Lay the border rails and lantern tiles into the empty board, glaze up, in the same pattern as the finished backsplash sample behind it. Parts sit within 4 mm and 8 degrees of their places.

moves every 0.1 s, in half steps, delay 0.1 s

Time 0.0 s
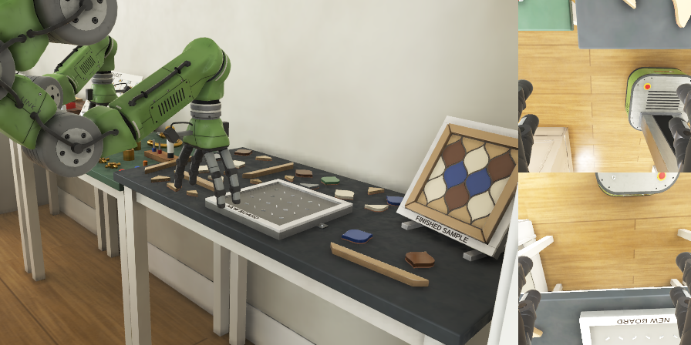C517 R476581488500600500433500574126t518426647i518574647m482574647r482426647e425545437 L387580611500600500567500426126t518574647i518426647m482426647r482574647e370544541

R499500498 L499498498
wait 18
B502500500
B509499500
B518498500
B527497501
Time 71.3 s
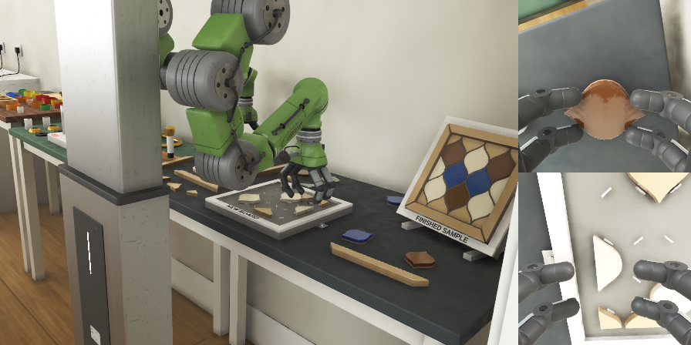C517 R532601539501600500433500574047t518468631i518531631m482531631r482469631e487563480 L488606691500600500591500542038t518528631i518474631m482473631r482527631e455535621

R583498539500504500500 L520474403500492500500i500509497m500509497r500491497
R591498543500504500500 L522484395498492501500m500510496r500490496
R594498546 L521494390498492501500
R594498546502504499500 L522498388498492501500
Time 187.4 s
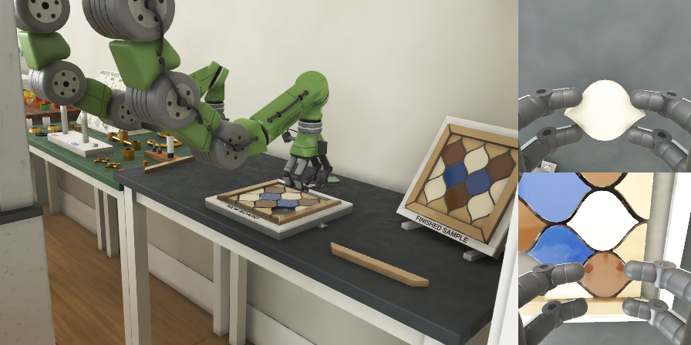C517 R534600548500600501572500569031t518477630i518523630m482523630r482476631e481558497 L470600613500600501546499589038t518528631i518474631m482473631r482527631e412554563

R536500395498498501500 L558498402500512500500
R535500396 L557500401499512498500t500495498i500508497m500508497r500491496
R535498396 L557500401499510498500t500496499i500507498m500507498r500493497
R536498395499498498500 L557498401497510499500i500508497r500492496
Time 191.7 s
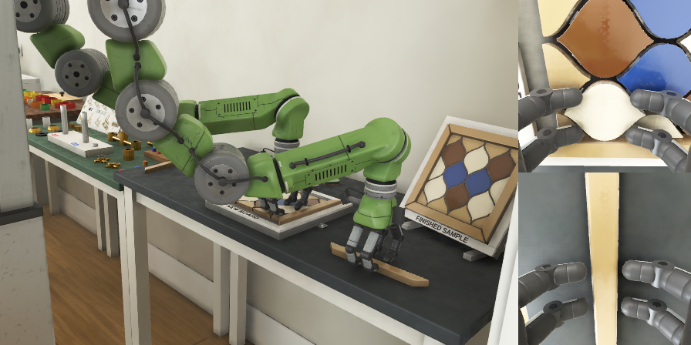C517 R560613475500600500570500572026t518480630i518521630m482521630r482478631e484564465 L518608533500600500573500568038t518528631i518474631m482473631r482527631e441547532

Rt500497500i500495500m500495500r500505500 Lt500502500i500497500m500497500r500503500
Ri500500501m500499500r500505500 Lt500503500i500496500m500496500r500503500
Rt500500499i500497498m500498498r500503498 Lt500503500i500496500m500495500r500504500
Rt500506497i500491495m500491495r500509494 Li500496500r500504500
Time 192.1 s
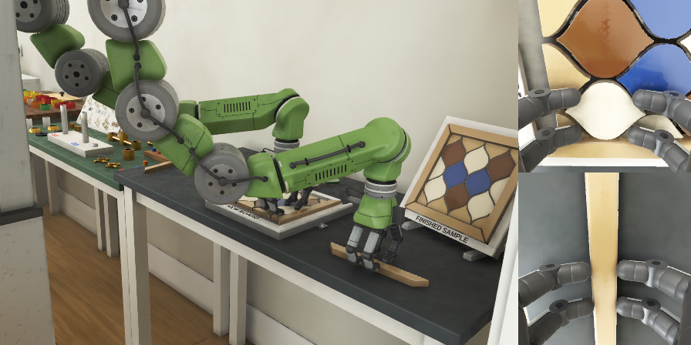C517 R560613475500600500570500572021t518480630i518518631m482517631r482482632e484564465 L518608533500600500573500568042t518530631i518472630m482472630r482529630e440547532

Rt500510496i500485492m500485492r500515491 Li500497501m500497501
Rt500509495i500485491m500484491r500516490 Li500497501m500497501r500503501
Ri500486492m500485492r500516491
Lr500500501
hold
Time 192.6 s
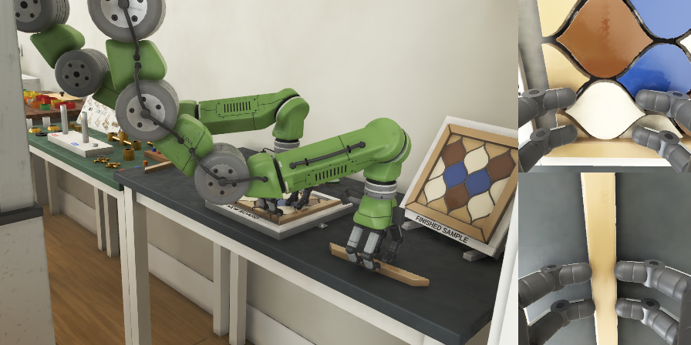C517 R560613475500600500570500572017t518483629i518516629m482516630r482484630e484564465 L518608533500600500573500568048t518532631i518468631m482468631r482533631e441547532

Li500499501m500499501
hold
hold
L494502499500498500500i500500501m500500501
L494504499500496500500r500499500
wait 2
Lt500497500i500503500m500502500r500497500
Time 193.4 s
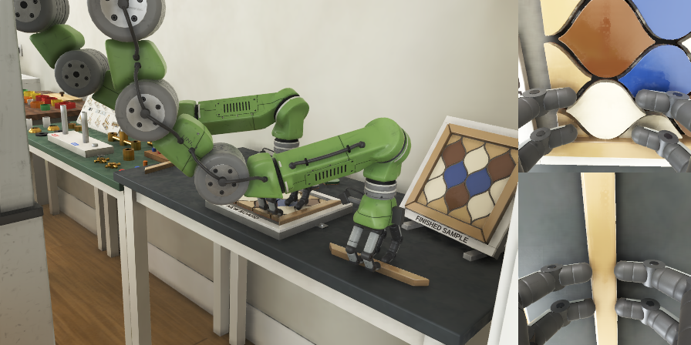C517 R560613475500600500570500572017t518483629i518516629m482516630r482484630e484564465 L518608533500600500572500569047t518532631i518469631m482468631r482532631e440547532

Lt500495500m500504500r500495500
Li500503500
Lt500498500i500501500m500501500r500499500
Lt500497499i500504499m500504499r500497499
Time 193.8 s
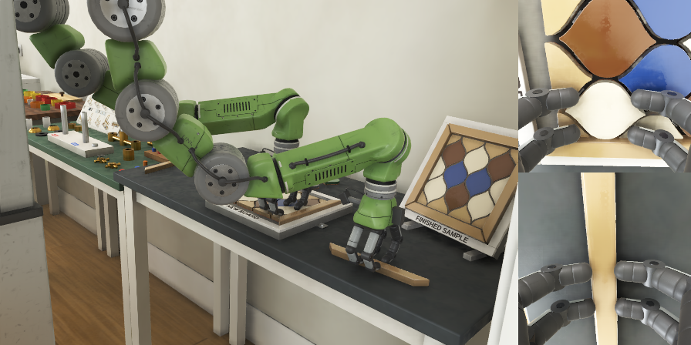C517 R560613475500600500570500572017t518483629i518516629m482516630r482484630e484564465 L518608533500600500572500569040t518528631i518472631m482471631r482528631e440547532

Lt500495499i500508498m500507498r500494498
Lt500494498i500509497m500508497r500492497
Lt500501501i500498501m500499501r500500501
Lt500504502
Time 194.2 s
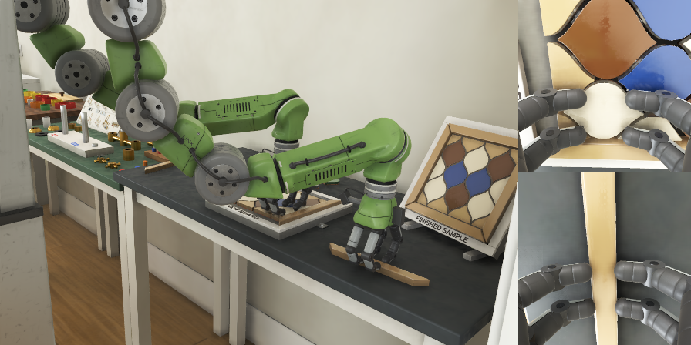C517 R560613475500600500570500572017t518483629i518516629m482516630r482484630e484564465 L518609533500600500572500569028t518523629i518479628m482478628r482523628e440547532

R497496499 L497496499t500502502i500498502m500499502r500501502
R497484499 L497488499t500501500i500503500m500502500r500498500
R498472501 L496474501500498500500t500497499i500508499m500507499r500494499
R494456513 L488458510500492500500t500494498i500510497m500510497r500490497
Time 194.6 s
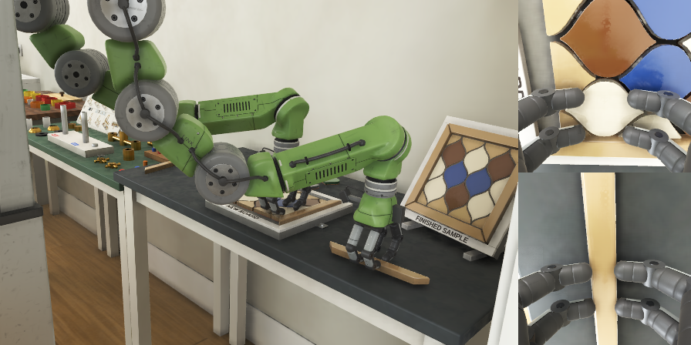C517 R560611475500600500570500572017t518483629i518516629m482516630r482484630e485564465 L518606533500600500572500570031t518525630i518478630m482477630r482523630e440547532

R490446528 L479454523500484500500t500498501i500499501m500499501r500501501
R484448551 L464466543500474500500
R476460573498502501500 L450486559500468500500t500502501i500494502
R473476590 L438498574500466500500
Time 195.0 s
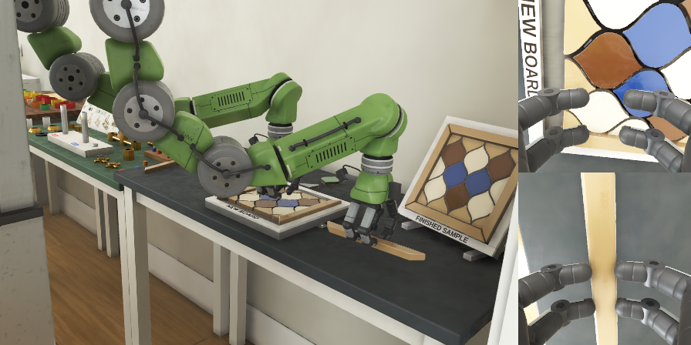C517 R558602483500600500570500572017t518483629i518516629m482516630r482484630e485561468 L513600539500600500562500579028t518523631i518479630m482478630r482522630e437548534

R472488600 L434500579498464501500
R471494602 L432500583498464501500
R471496602 L432500583501464502500
R469498602502502499500 L432500583501466502500
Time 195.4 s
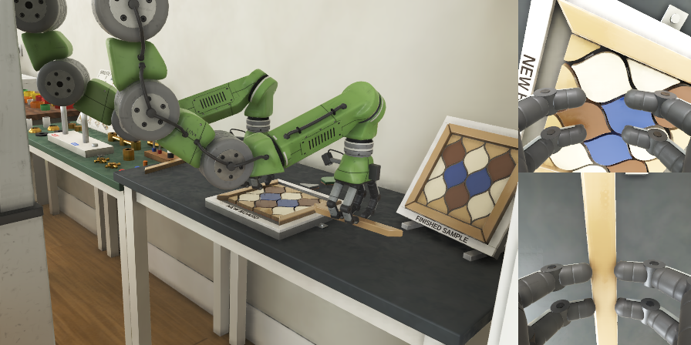C517 R553600503500600499570501571017t518483629i518516629m482516630r482484630e484560475 L500600556501600499539500592030t518523630i518477631m482476631r482524631e427555541

R469498602 L432500583501466502500
R469496602 L431498584501464502500
R470496601 L431498584501464502500
R470496601 L432500583501466502500
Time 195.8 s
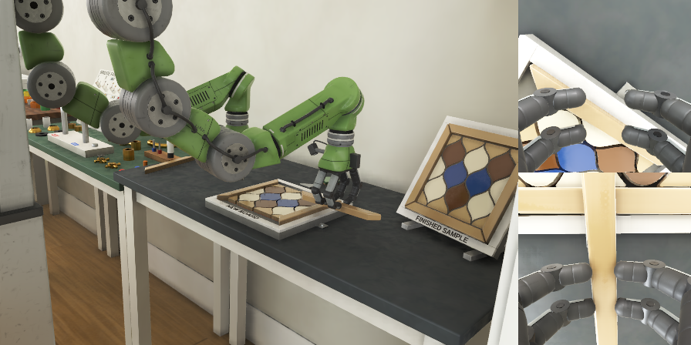C517 R547600525500600499571500570017t518483629i518516629m482516630r482484630e484560484 L485600573501600500514500599030t518523630i518477631m482476631r482524631e417558546

R470496601503502501500 L432500583501466502500
R470496601 L434500582500466500500
R471496602 L432500583500466500500
R471496602 L431500581501464502500
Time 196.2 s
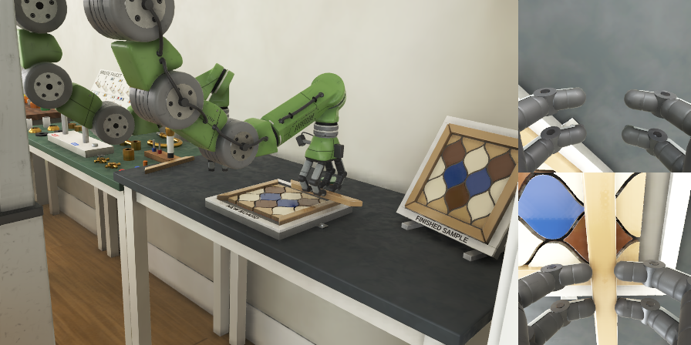C517 R541600547500600499572501570017t518483629i518516629m482516630r482484630e486557495 L472600591501600500489500599030t518523630i518477631m482476631r482524631e410560551

R471498598 L431498581501464502500
R474502584502502499500 L434498582501466502500
R481504565 L434498582501466502500
R487504539 L433498580501464502500
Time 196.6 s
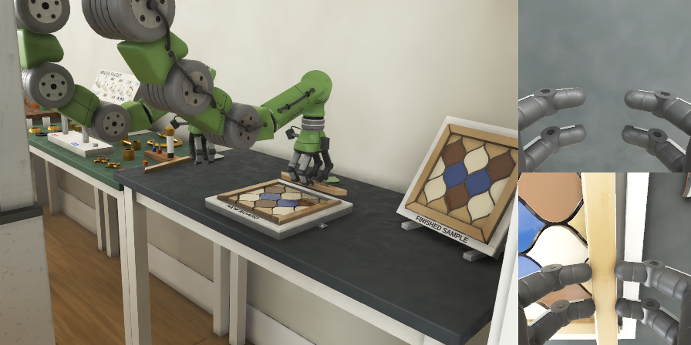C517 R535601566500600499572501569017t518483629i518516629m482516630r482484630e486550507 L458600609500600500464501593030t518523630i518477631m482476631r482524631e405560556

R495502518r500515492 L433498580500466500500
L434498579502466499500
L433500580501466502500
R499498496 L433510580501466502500
